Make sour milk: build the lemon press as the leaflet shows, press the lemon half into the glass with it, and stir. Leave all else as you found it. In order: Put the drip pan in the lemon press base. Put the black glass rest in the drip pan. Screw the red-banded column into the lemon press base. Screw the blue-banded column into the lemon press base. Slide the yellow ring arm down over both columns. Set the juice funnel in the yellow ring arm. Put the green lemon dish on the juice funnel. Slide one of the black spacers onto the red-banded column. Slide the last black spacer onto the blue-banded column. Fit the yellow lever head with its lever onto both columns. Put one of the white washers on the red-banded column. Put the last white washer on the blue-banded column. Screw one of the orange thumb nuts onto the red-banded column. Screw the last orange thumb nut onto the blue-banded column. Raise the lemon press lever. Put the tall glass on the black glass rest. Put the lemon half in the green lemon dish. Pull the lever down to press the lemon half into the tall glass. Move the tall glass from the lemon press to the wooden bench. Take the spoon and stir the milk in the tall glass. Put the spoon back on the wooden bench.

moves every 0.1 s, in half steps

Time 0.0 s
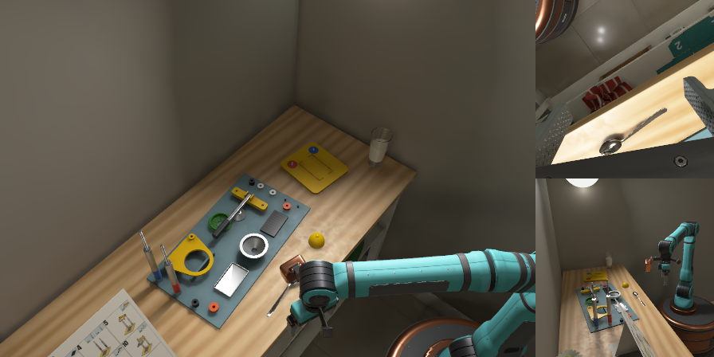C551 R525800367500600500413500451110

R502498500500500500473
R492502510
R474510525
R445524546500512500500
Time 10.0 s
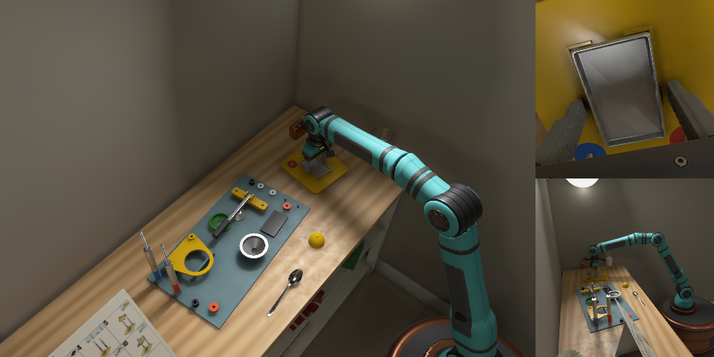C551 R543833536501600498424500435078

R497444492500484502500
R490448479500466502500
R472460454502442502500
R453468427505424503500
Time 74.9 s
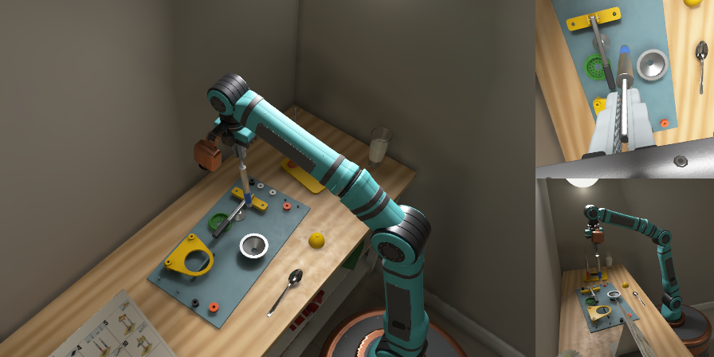C551 R480746471508600501583494444007

R624494619
R622498621
R619502624
R615508626
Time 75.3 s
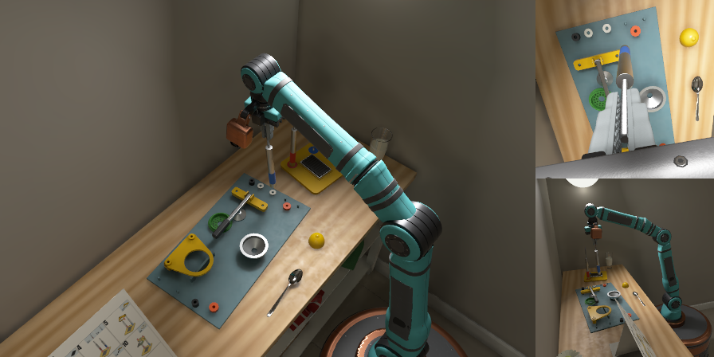C551 R499746491507600501583494444007

R611512627
R610516629500500500500
R606522632500500502500
R602526634501500504500
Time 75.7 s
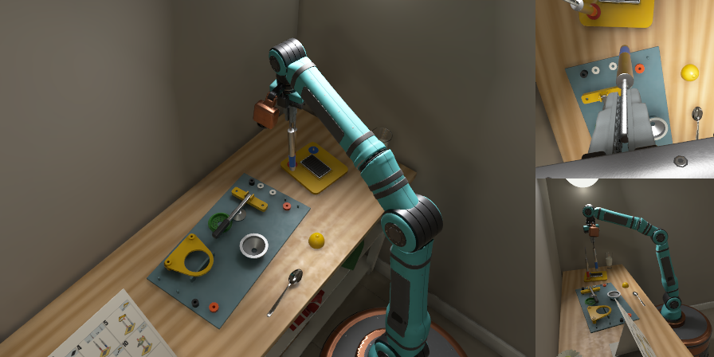C551 R517749513507600500583495444007

R597532635501500504500
R593538636501500504500
R587546639501500504500
R581552638501500504500
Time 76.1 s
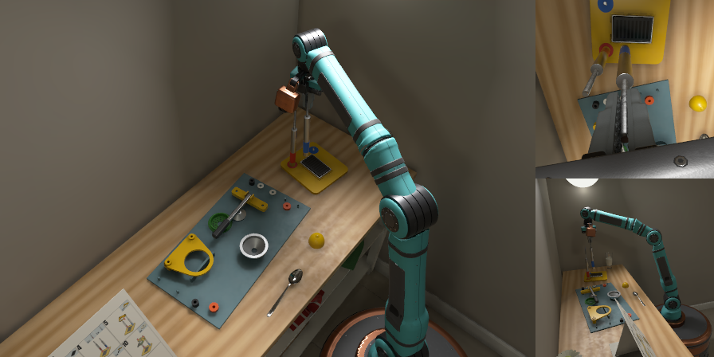C551 R532756536504600500583497444007

R572558634499500506500
R562562625
R548560599501500504500
R530552570500500502500
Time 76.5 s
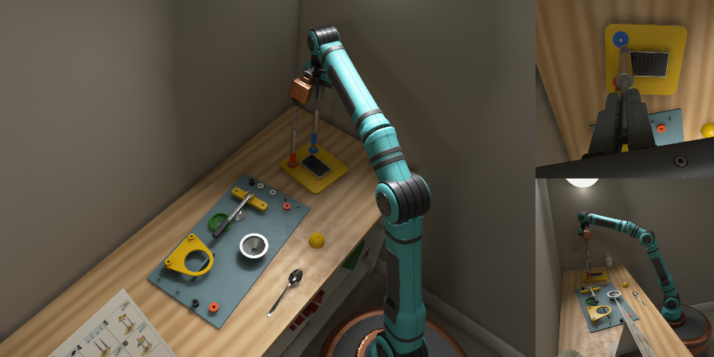C551 R542767556501600500583500444007

R514534534
hold
R500502502
hold
hold
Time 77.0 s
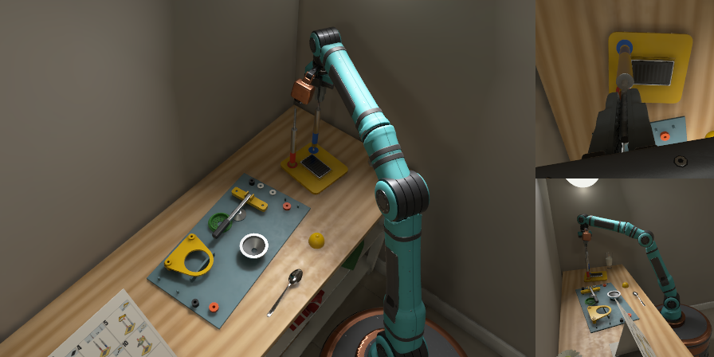C551 R543770559500600500583500444007

hold
hold
R495498497
hold
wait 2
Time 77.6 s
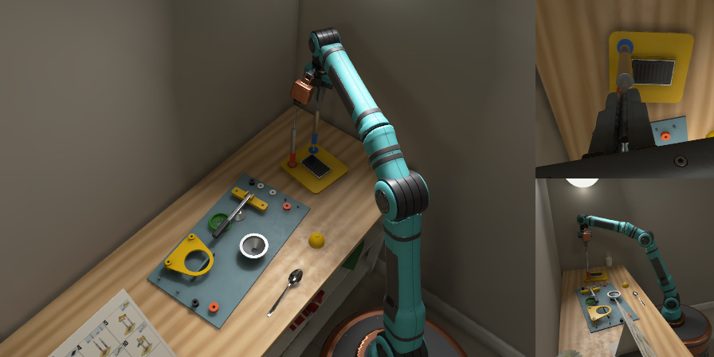C551 R542770559500600500583500444007

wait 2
R501500496
R501502496
R501504496
R501504496500500502500
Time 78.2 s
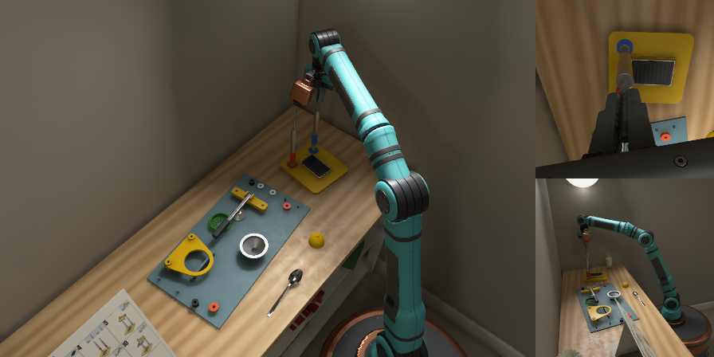C551 R543771559500600500583500444007

R501506496
R501508496
R502508498
R500508498
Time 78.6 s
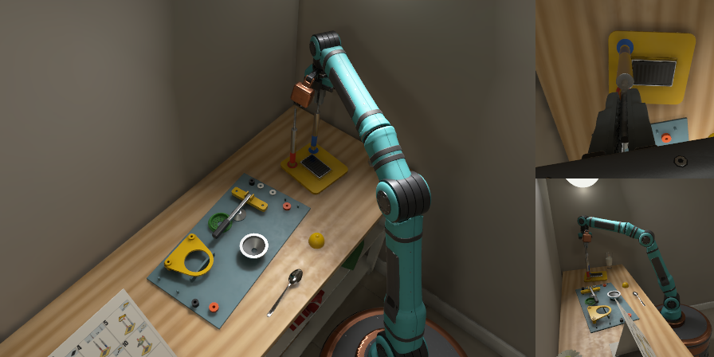C551 R543773559499600500583500444007

R500508498
R499508496
R499508496
R499506496
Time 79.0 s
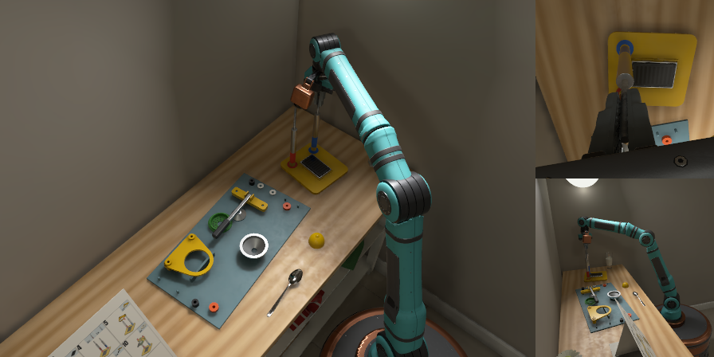C551 R543775558500600500583500444007

hold
R499496496
hold
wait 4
R499496496500544500500
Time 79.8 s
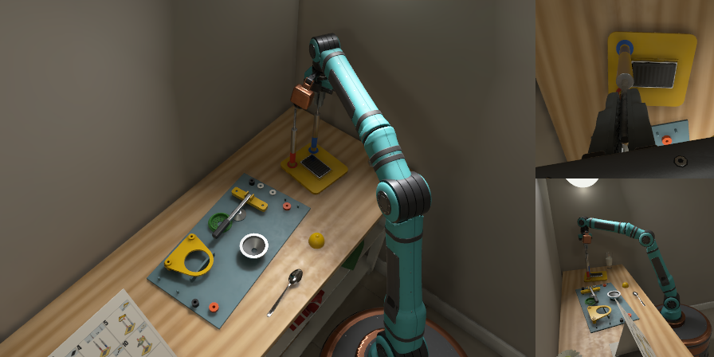C551 R543775559500600500583500444007

R499496496500590500500
R499496496500626500500
R499496496500636500500
R499496496500640500500
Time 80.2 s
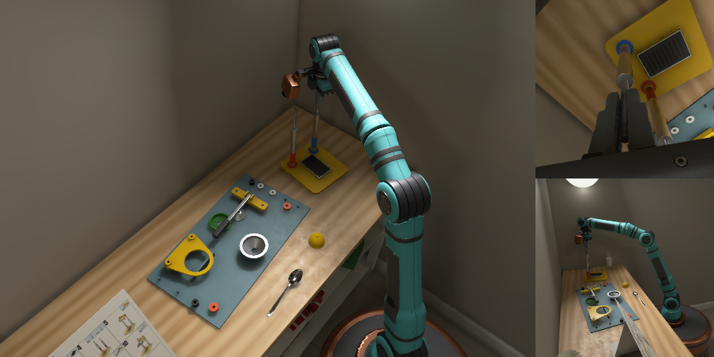C551 R543775558500600500529500404007

R499496496500640500500
R499496496500640500500
R499496496500640500500
R499496496500638500500
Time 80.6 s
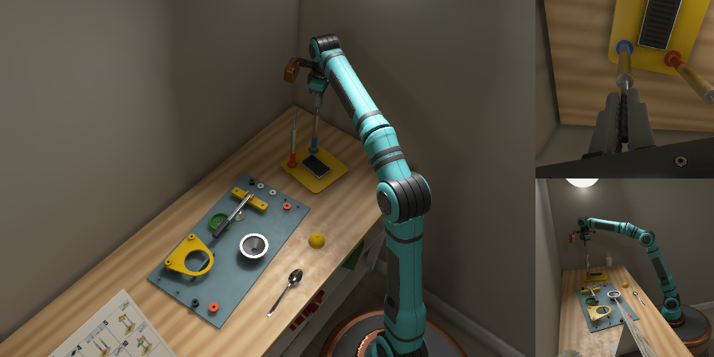C551 R543775558500600500450500413007

R499496496500638500500
R499496496500638500500
R499496496500640500500
R500496498500640500500
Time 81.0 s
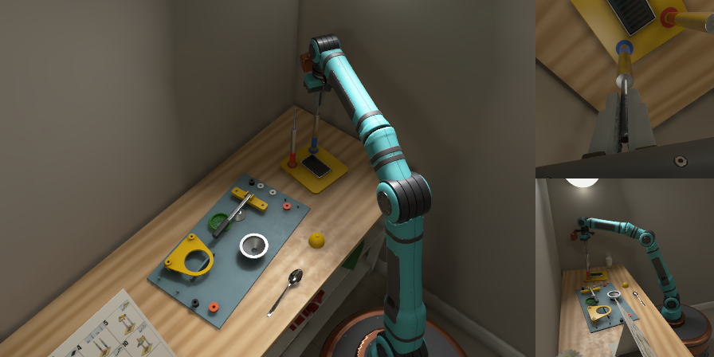C551 R543775558500600500403500476007

R500496498500640500500
R500496498500638500500
R500496498500638500500
R500496498500638500500
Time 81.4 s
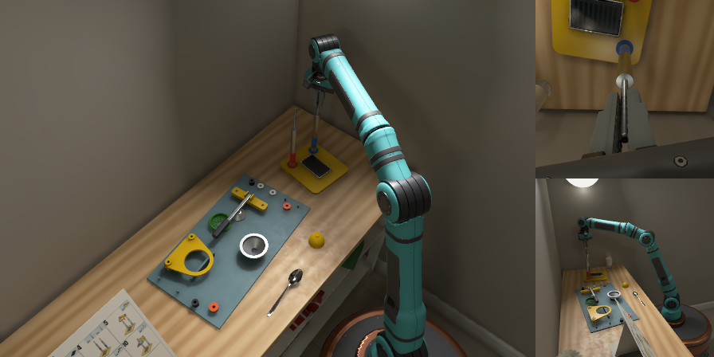C551 R543776558500600500415500553007

R500496498500638500500
R500496498500638500500
R500496498500638500500
R500496498500640500500
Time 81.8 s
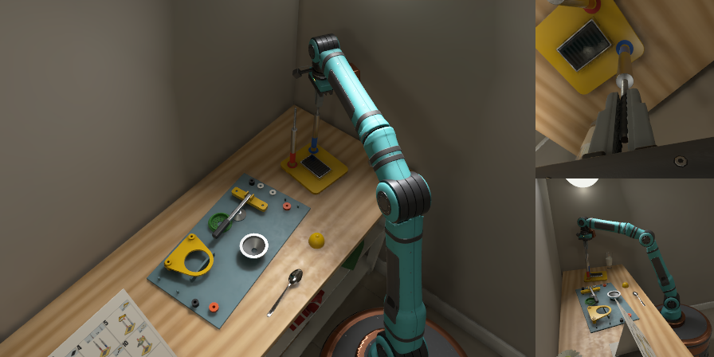C551 R542776558500600500479500598007

R500496498500640500500
R500496498500640500500
R502496498500638500500
R502496498500636500500
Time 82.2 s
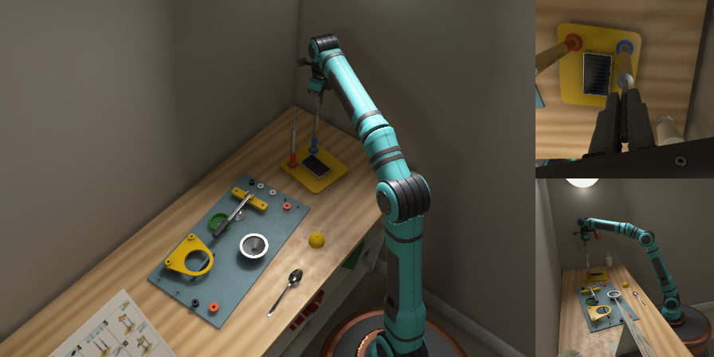C551 R542776559500600500557500582007

R502496498500602500500
R500496498500560500500
hold
hold
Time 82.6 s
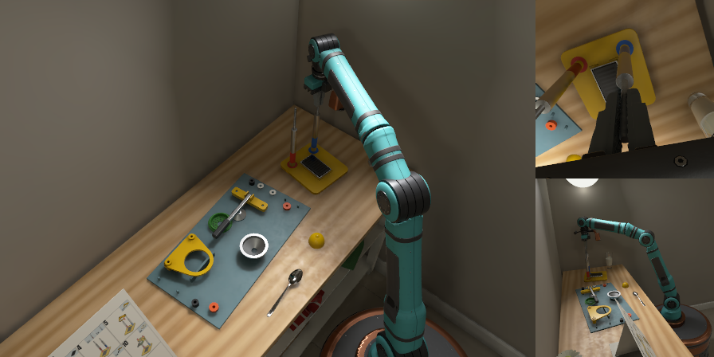C551 R542776559500600500582500557007

hold
hold
R501496496500500500511
hold
hold
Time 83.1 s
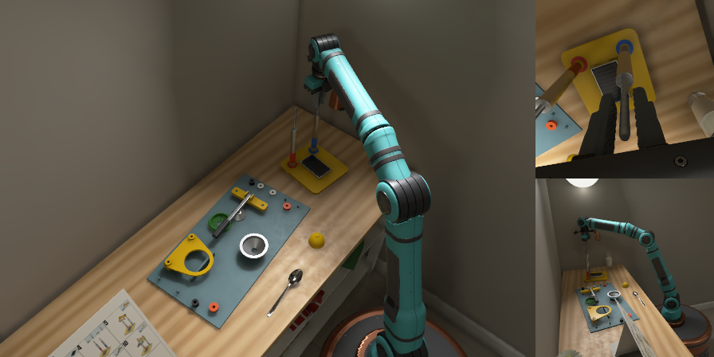C551 R543775558500600500582500557018

R500498498
R500500498500484500500
R500498498502442500500
R500498498502400500500
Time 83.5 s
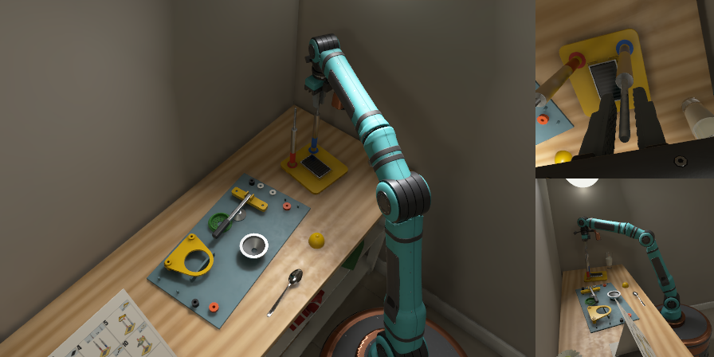C551 R543776558500600500571500570018

R500498498502374500500
R500498498500364500500
R500498498500362500500
R499498496500360500500
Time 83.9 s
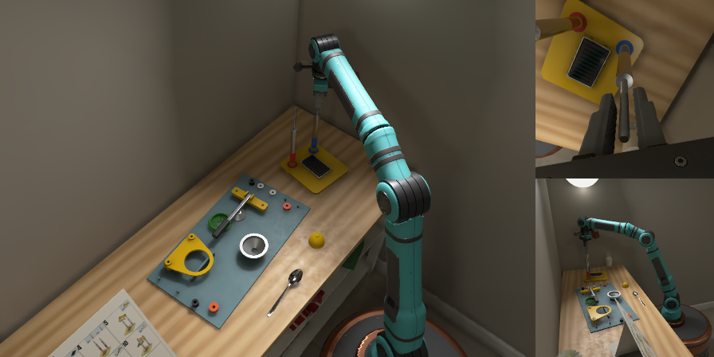C551 R543776559500600500501500600018

R499498496500362500500
R499498496502362500500
R500498498502362500500
R502498498502360500500
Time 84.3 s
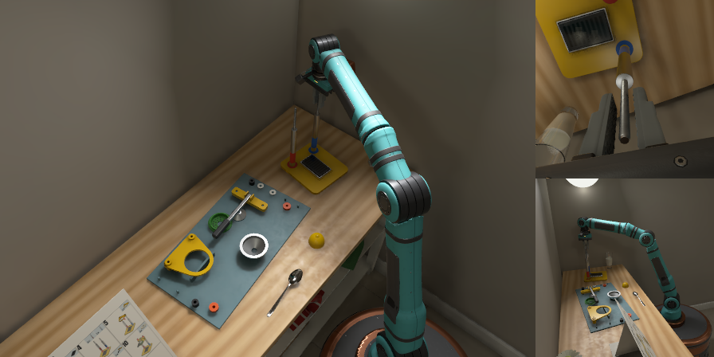C551 R542776558500600500429500570018

R502498498500360500500
R502500498500360500500
R500500498500362500500
R499498496500362500500
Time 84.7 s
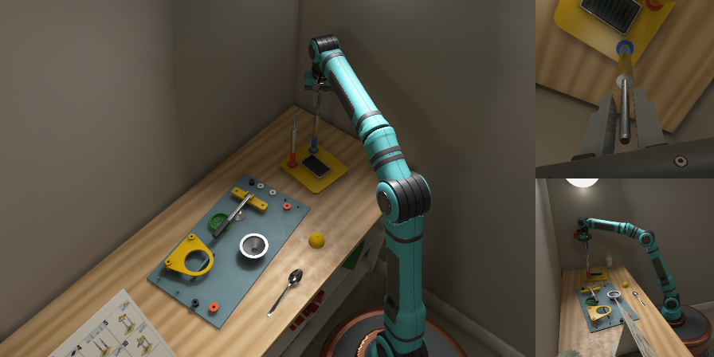C551 R543776559500600500400500497018

R499496496500362500500
R499496496500362500500
R500498498500362502500
R500498498500362502500
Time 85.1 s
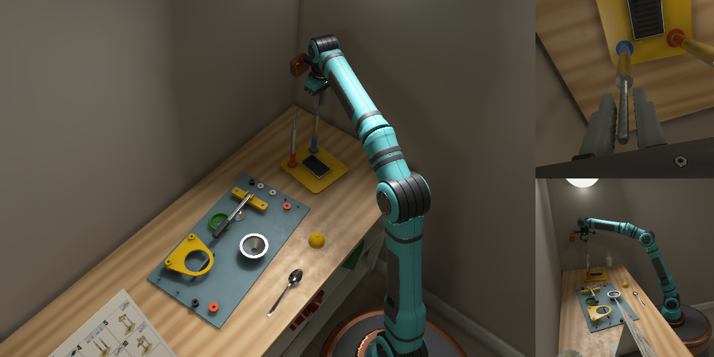C551 R542776558500600500433500426018

R502498498500360502500
R502498498500360500500
R502498498500360500500
R500498498500362500500
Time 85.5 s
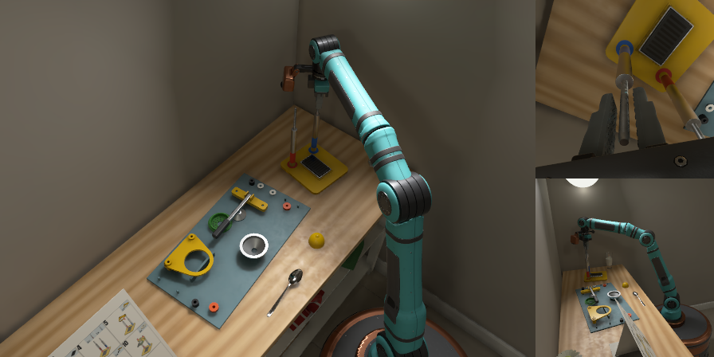C551 R543776558500600500507500400018

R500496498500362500500
R500496498500362500500
R500496498500362500500
R500498498500362500500
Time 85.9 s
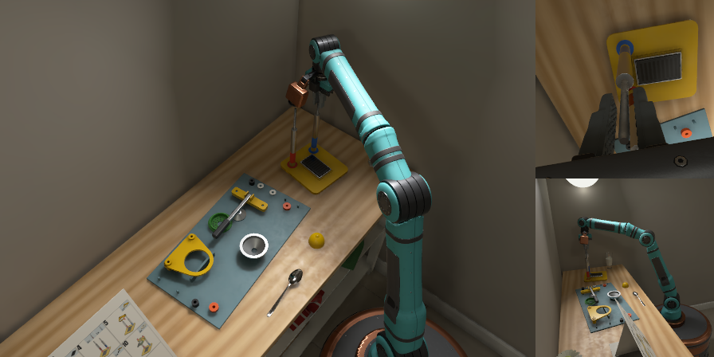C551 R543776558500600500577500436018

R500498498500362500500
R499498496500362500500
R499498496500392500500
R500498498502436498500
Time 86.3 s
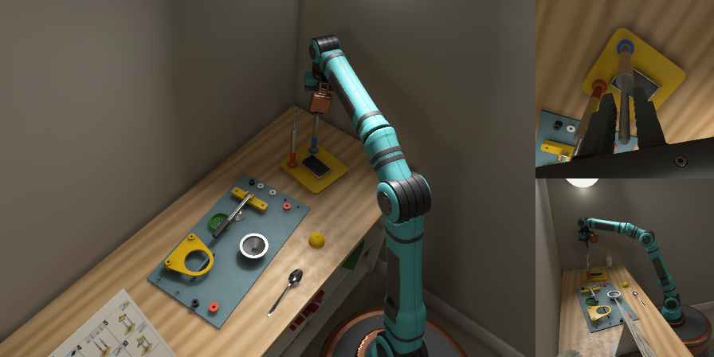C551 R543776558499600500600501503018

hold
R500496498
R501496496500500500500
hold
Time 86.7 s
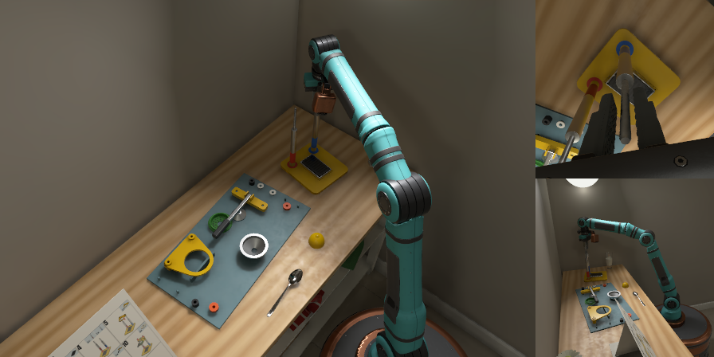C551 R543776558500600500600500509018

R502498498500500500482
R500498498
R500498498500500500500
hold
R500498498500514500500
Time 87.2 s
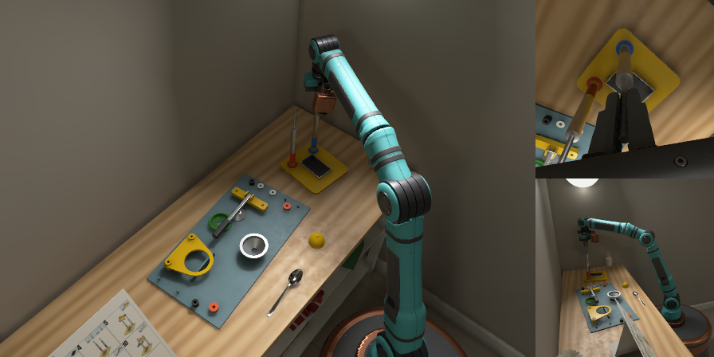C551 R543776558500600500600500509007

R500498498500554500500
R500498498500596500500
R502498498500626500500
R502498498500636500500
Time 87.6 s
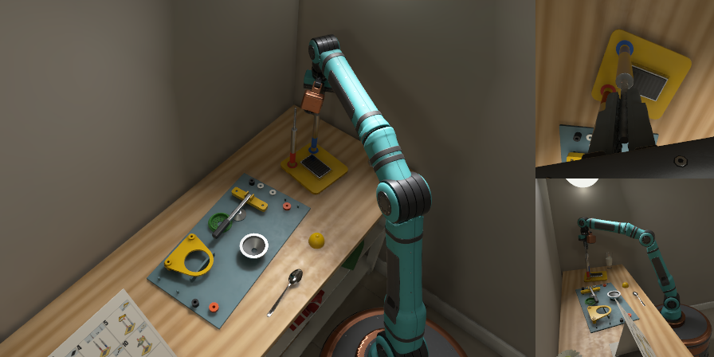C551 R543776558500600500594500466007

R502498498500638500500
R502498498500638500500
R502498498500638500500
R502498498500640500500
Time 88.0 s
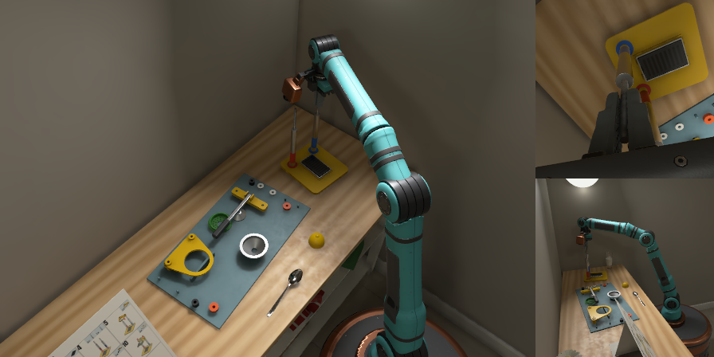C551 R543776558500600500541500409007

R502498498500640500500
R502498498500640500500
R503498495500638500500
R503498495500638500500
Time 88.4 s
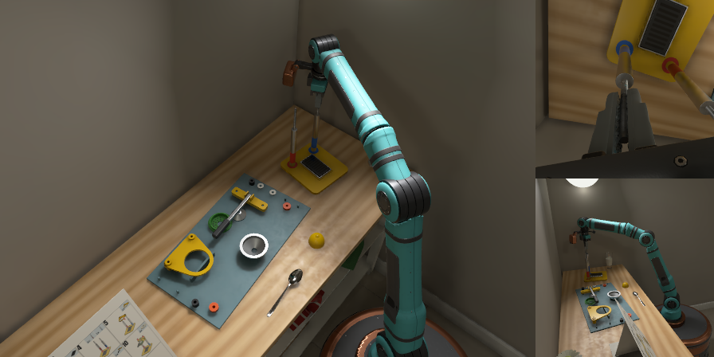C551 R543776558500600500462500407007

R503498495500638500500
R503498495500638500500
R501498496500640500500
R501498494500640500500
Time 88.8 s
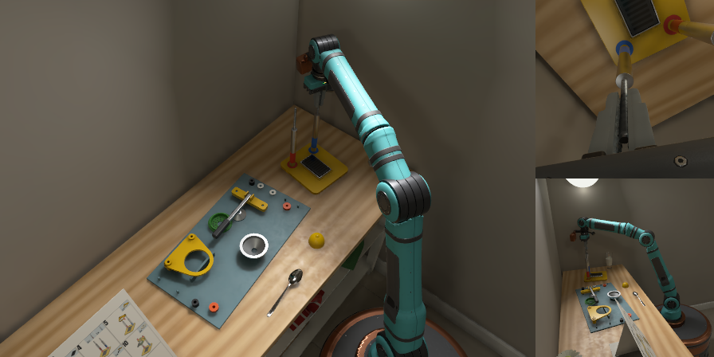C551 R543776559500600500407500463007

R501498494500640500500
R501498494500638500500
R501498494500638500500
R501498494500638500500
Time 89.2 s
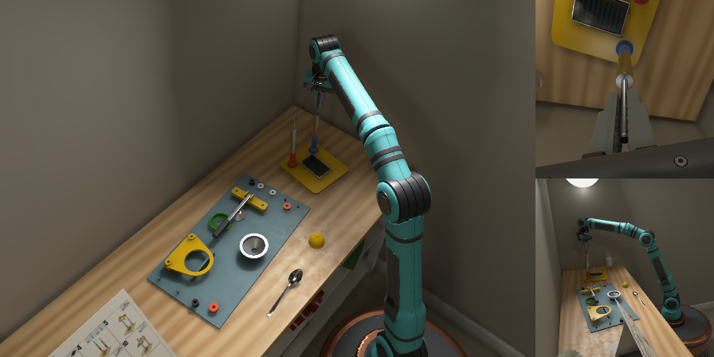C551 R543776559500600500409500541007

R501498494500640500500
R499498496500640500500
R499498496500638500500
R499498496500638500500
